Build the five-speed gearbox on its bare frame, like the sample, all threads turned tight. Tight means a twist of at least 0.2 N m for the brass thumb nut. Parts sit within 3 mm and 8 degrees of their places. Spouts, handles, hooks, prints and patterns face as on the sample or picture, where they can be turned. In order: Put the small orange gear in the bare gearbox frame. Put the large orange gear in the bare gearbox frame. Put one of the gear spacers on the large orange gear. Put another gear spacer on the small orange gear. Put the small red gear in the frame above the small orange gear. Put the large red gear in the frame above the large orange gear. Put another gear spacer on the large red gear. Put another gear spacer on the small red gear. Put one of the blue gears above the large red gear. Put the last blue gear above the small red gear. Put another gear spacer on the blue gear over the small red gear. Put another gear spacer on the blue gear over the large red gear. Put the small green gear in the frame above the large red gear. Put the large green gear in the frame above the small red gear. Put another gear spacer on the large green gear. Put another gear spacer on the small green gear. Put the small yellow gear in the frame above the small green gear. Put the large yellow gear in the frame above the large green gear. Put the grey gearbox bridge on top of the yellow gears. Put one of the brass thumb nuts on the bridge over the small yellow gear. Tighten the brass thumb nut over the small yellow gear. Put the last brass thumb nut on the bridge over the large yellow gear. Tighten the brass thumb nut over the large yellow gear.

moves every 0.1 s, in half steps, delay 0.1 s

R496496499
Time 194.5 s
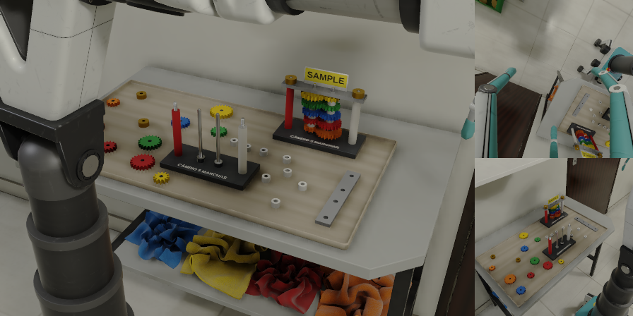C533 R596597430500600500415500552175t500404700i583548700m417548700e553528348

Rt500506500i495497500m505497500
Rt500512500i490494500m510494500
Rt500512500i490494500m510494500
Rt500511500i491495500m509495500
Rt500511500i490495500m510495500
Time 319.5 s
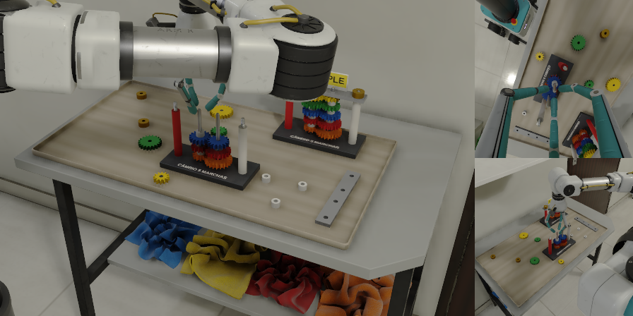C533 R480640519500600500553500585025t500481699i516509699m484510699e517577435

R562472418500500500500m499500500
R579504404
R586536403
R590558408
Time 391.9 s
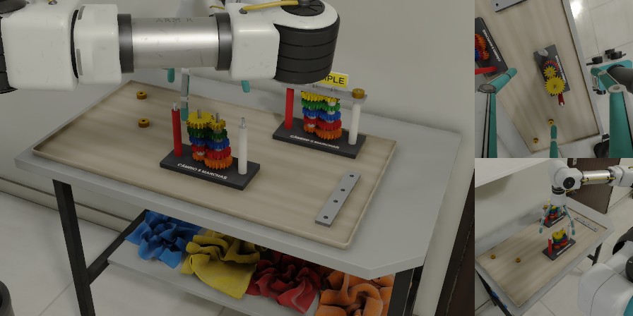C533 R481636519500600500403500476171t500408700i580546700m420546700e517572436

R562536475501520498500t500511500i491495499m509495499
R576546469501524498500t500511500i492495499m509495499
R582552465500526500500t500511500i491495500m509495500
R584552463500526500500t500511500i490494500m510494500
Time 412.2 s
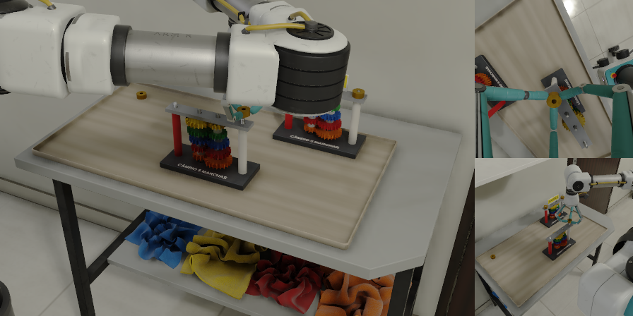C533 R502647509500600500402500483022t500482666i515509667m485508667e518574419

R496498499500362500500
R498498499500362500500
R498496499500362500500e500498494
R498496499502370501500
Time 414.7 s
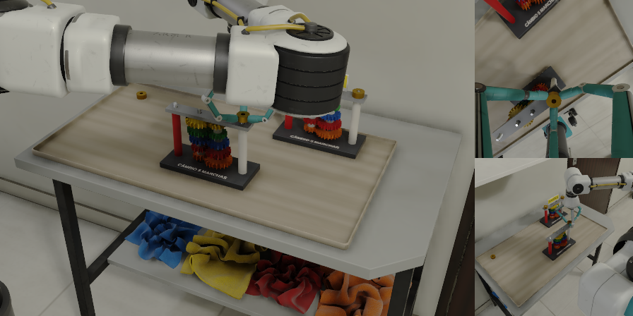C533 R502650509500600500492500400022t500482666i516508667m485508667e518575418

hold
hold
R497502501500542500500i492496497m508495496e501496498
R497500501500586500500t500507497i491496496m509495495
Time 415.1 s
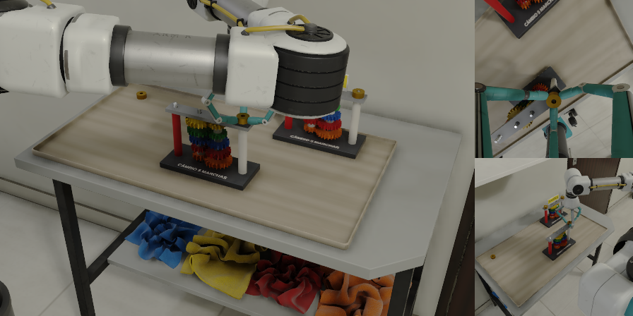C533 R502651509500600500492500400022t500482666i516508666m485508667e518575418

R497500501500622500500
R497500501500636500500
R496500501500640500500t500506497
R497500501500640500500e500500500
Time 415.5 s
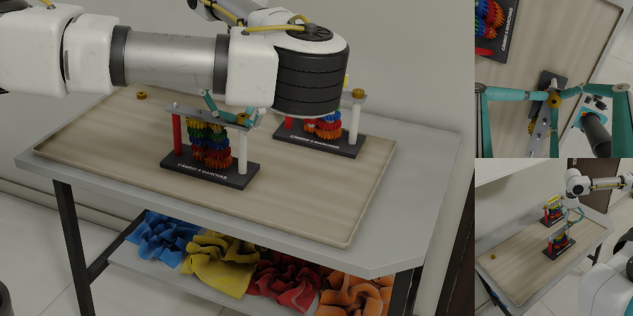C533 R502651509500600500434500425022t500483666i516508666m486509667e518575418

R497500501500640500500
R497500503500640500500
R497500503500642500500
R497500503500642500500
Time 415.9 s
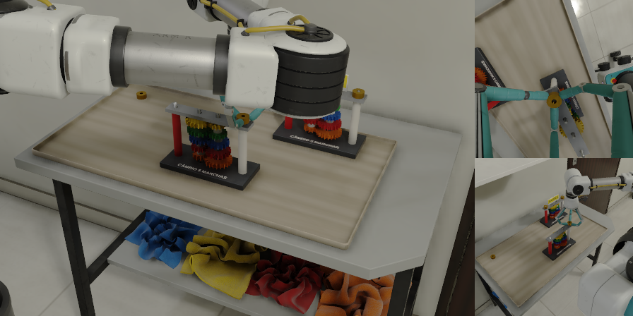C533 R502651509500600500400500493022t500483666i516508666m486509666e518575418

R497500503500642500500i490497496m507493496
R497500501500640500500e499498502
R499500502500640500500
R499500502500640500500
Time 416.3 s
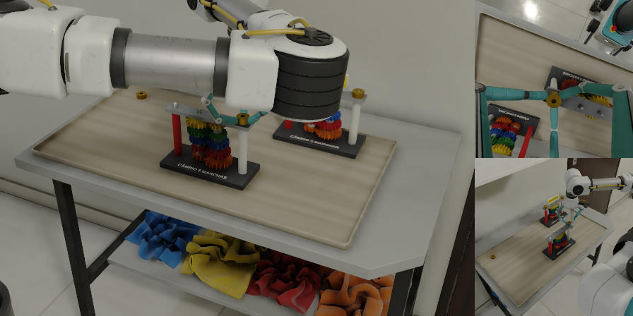C533 R502651509500600500425500566022t500482666i516508666m486508666e518576418

R499500502500642500500
R499500502500642500500
R499500502500642500500
R499500502500642500500e499504496
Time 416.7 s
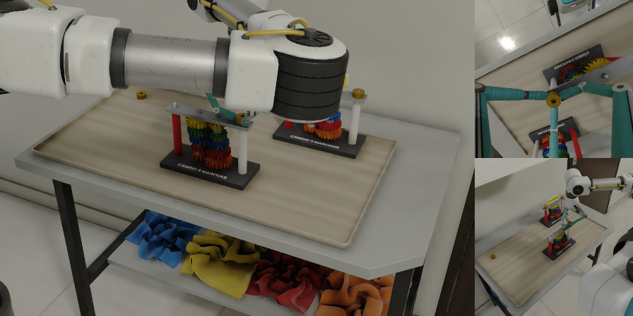C533 R502651509500600501494499600022t500482666i516507666m486508666e518576418

R500500500500640500500
R500500500499640502500
R500500500499640502500e500500500
R500500500500642500500
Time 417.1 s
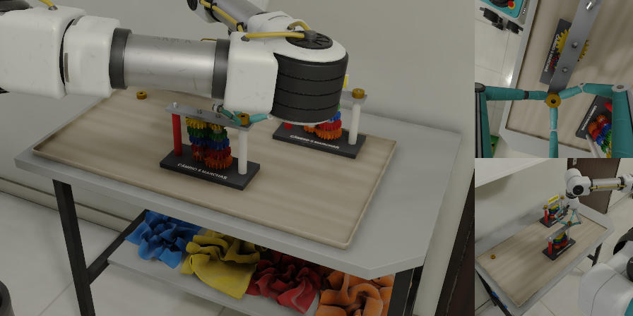C533 R502651509500600500566500575022t500482666i516507666m486508666e518577418

R500500500500642500500
R498500499500642500500
R498500499500642500500
R498500499500642500500e499502496
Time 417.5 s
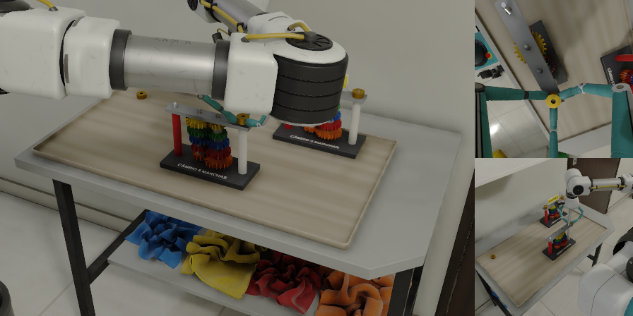C533 R502651509500600500600500506022t500482666i515508666m486508666e518577418

R498500499500642500500
R498500499500634500500
R498500499500598500500
hold
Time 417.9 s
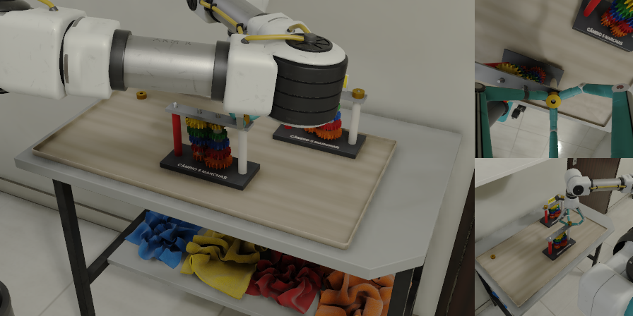C533 R502651508500600500576500435022t500482666i515508666m485508666e517578418

hold
hold
hold
hold
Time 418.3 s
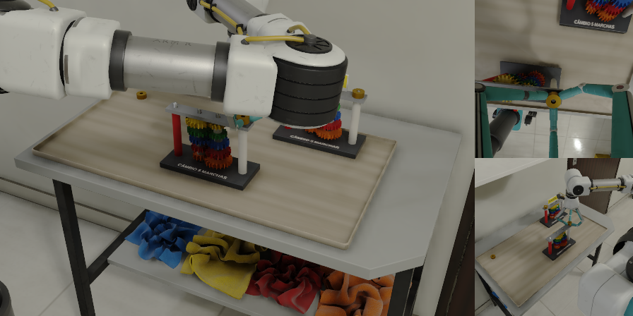C533 R502651508500600500565500424022t500482666i515508666m485508666e517578418

R498498499
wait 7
Rt500505498i494499498m505496498
R498500499500492500500t500502499i498499499m502499499
R498500499500454500500t500499500i501500500m499500500
R498500499500412500500t500498500i501500500m499501500
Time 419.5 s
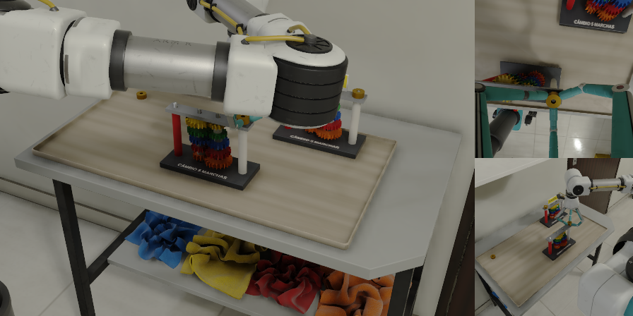C533 R502651508500600500566500425022t500482666i515508666m485508667e517578418

R498498499500378500500t500498500i502501500m499501500
R497496501500362500500t500498500i502501500m499502500
R497494501500356500500t500498500i502501500m498501500e501492498
R497496501500354500500i502501500m498501500
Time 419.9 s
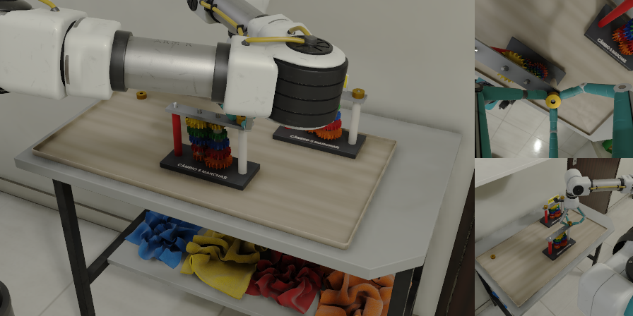C533 R502651508500600500596500472027t500479667i517509667m483509667e517578418

R498496499500352500500m498501500
R496498499500352500500t500500501i501501501
R496496499500354500500
R496496501500354500500m499501501e501494498
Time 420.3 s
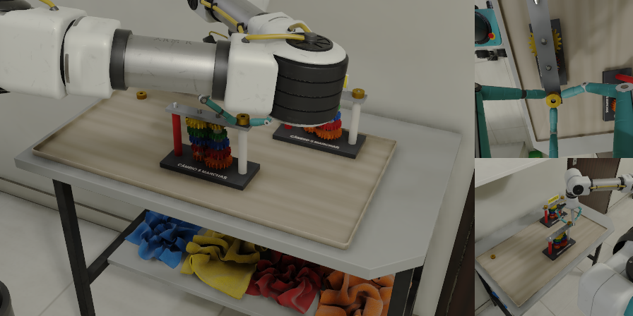C533 R502651509500600500585500552031t500478667i519510667m481510667e518578418

R497496501500354500500i500501500
R497496501500354500500
R498498499500354500500
R498498499500352500500
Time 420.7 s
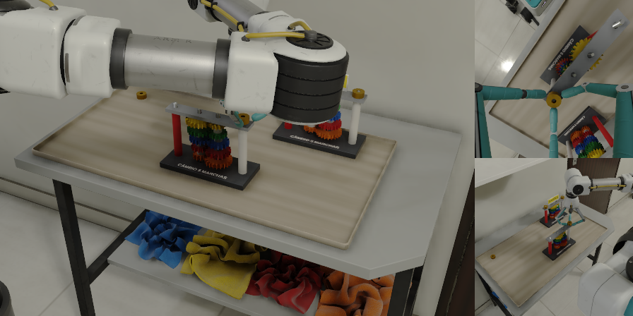C533 R502651509500600500520500598032t500478668i519511667m480511668e518577418

R498498499500352500500e501494498
R497496501501352498500
R497496501501354498500
R496496499500354500500
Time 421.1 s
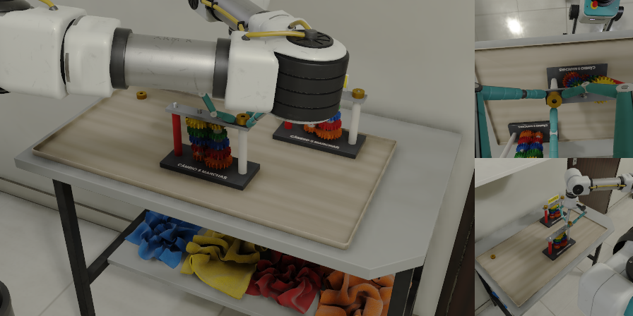C533 R502651509500600500441500581032t500478668i519512667m480511668e518576418

R496496499500354500500
R498496499500354500500e501494498
R498498499500354500500
R498496499501354498500
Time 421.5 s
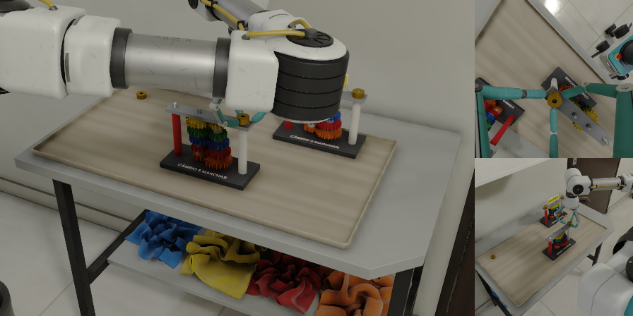C533 R502651509500600500401500512032t500478668i519512667m480511668e518576418

R496496499501354498500
R496496499500354500500
R496498501500352500500e500494500
R497498501500352500500
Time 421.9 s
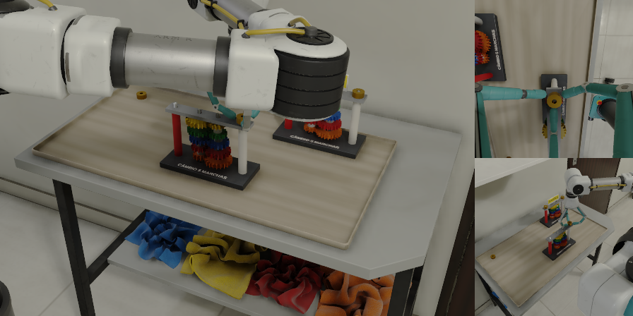C533 R502650509500600500424500435032t500478668i519512667m480511668e518576418

R497498501500352500500
R498500499500362500500
R498500499500400500500
R498498499500444500500
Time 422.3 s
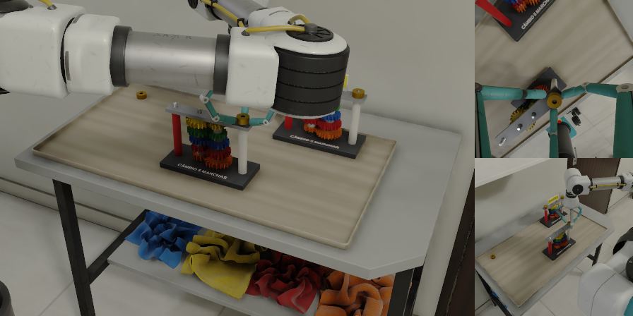C533 R502651509500600500496500400032t500478668i519512667m480511668e518575419

hold
hold
hold
hold
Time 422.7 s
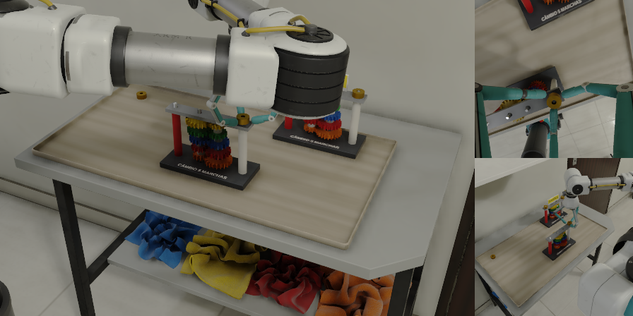C533 R502651509500600500520500402032t500478668i519512667m480511668e518575419

Rt500505500i496497500m505498500
hold
Rt500501500i499499500m501499500
R498498499501508498500t500502498i497499498m503498497
R498498499500546500500t500504497i495497497m506497496
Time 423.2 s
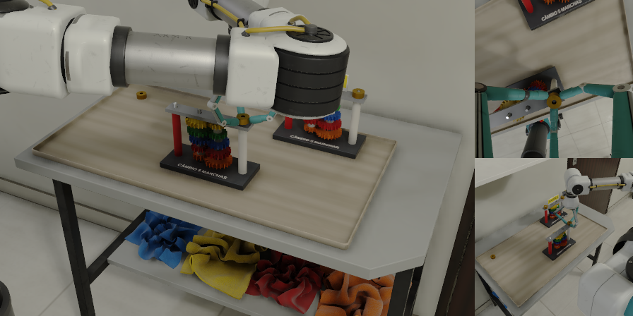C533 R502651509500600500520500402025t500482668i516509668m483510668e518575419

R496498499500590500500t500505497i494496497m507496496e500498494
R498498499500624500500i496498497
R498496499500640500500t500503499i495499498
R497496501500644500500m505496498
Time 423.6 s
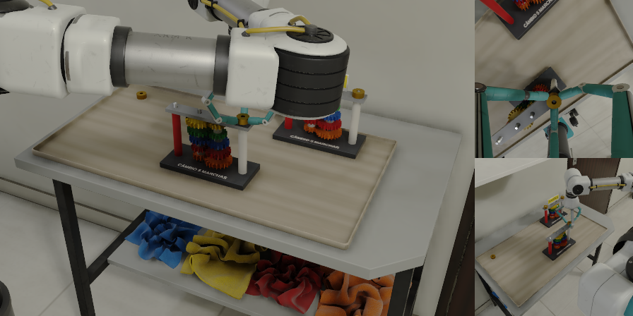C533 R502651509500600500481500402022t500483666i515508666m484510667e518575418

R497496501500646500500i494498498m505495497e500498500
R497496501500646500500t500504498i493497497m506494496
R497496501500648500500t500505497i492497496m507494496
R497498501500648500500
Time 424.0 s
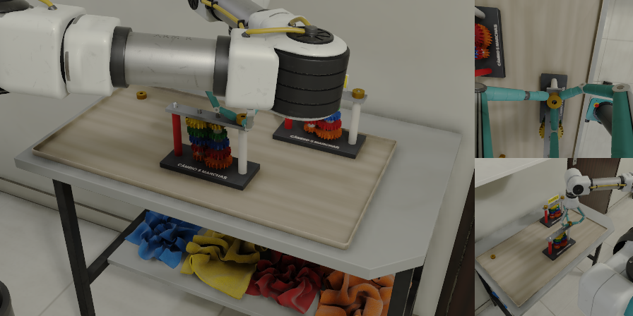C533 R502651509500600500416500446022t500484666i515508666m485510667e518575418

R497498501500648500500t500504498
R497496501500646500500
R497496501500646500500e500500500
R497496503498646499500m506495496
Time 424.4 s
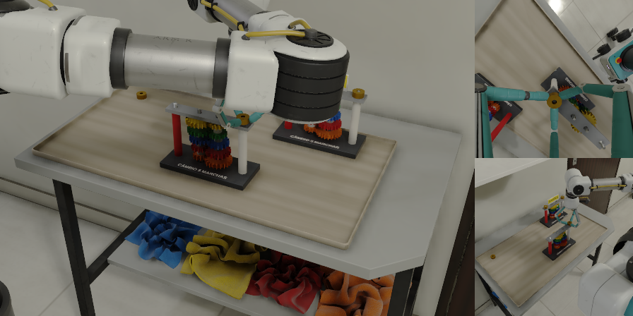C533 R502651509500600501403500526021t500484666i515508666m485510666e518576418

R497496503500648500500
R499496504500648500500
R499496502500648500500
R499496502500648500500e499498502
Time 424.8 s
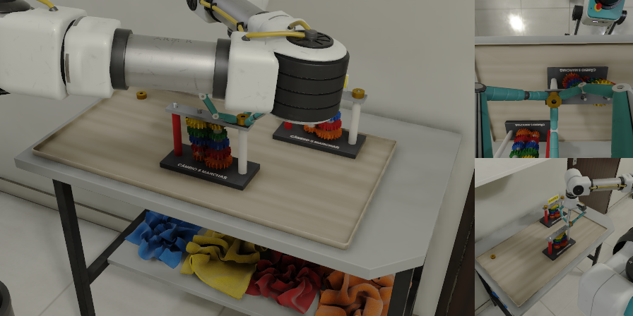C533 R502651509500600501454500589021t500483666i516508666m485509666e518577418

R499496502500648500500
R499496502500646500500
R499498502500646500500
R499498502500646500500
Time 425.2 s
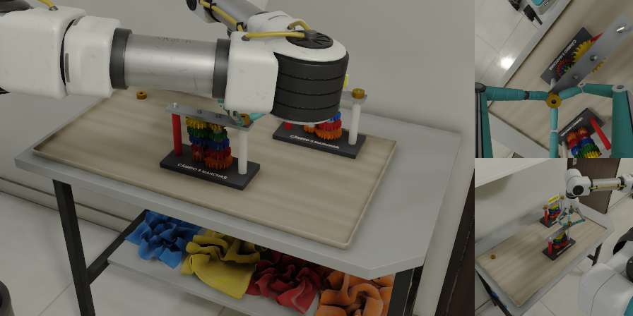C533 R502651509500600500534500594021t500483666i515508666m485509666e518577418

R499496502500648500500
R500496500502648501500e499500496
R500496500502648501500
R500496500500648500500
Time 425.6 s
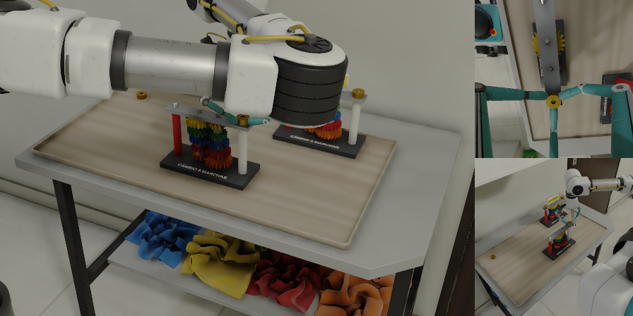C533 R502651509500600500592500539021t500483666i515507666m485509666e517578418

R498498499500648500500
R498498499500648500500e499502496
R498496499500640500500t500506497i493499497m507495497
R498496499500600500500
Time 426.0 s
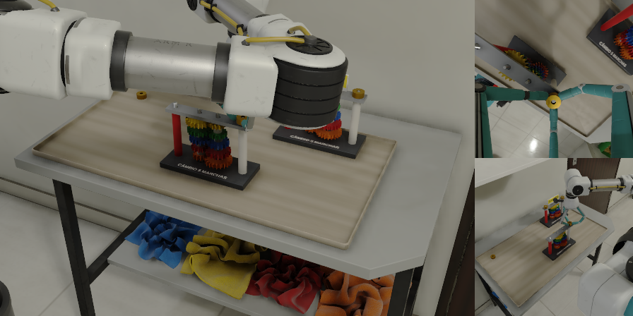C533 R502651509500600500591500458021t500483666i514508666m484509666e517579418

R498496499500556500500
Rt500503499i496499499m504496498
hold
Ri496499498
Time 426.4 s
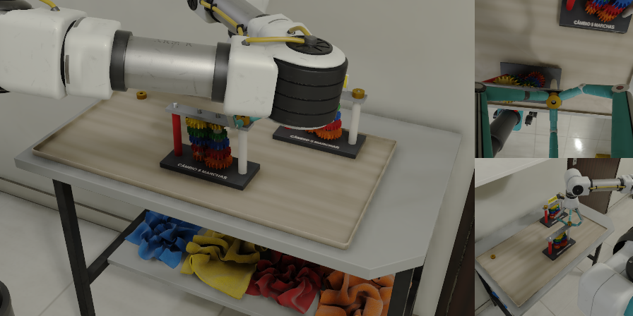C533 R502651509500600500564500423022t500483666i514508666m484509667e517579418

hold
Rt500502499i498500499m502498499
Rt500500499i500500501m501500500
R498498499500476500500t500499500i501500500m499500500
R498496499500432500500t500498500i501501500m499501500
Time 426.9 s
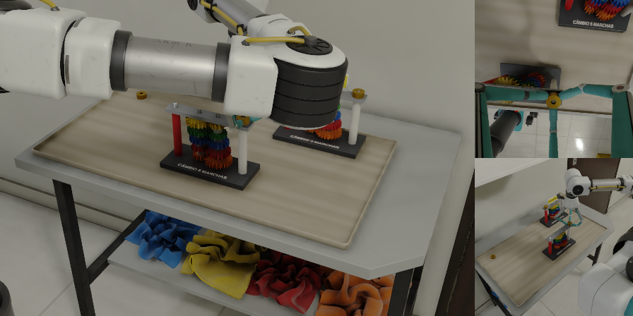C533 R502651509500600500564500423024t500482666i515509667m483509667e517579418

R497496501500390500500t500498500i502501500m498501500
R496496501500366500500t500497500i503502500m498502500e501494498
R496496499500358500500
R496496499500354500500i502501500
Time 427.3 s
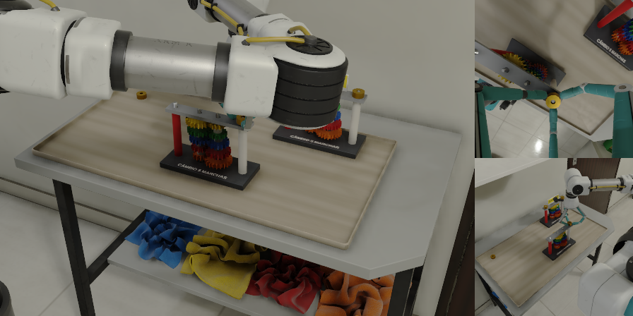C533 R502651509500600500596500472030t500479666i518510667m480510668e517579418

R498496499500354500500t500499501
R498498499500352500500e501494498
R498498499500354500500i501501501m500501500
R498498499500352500500
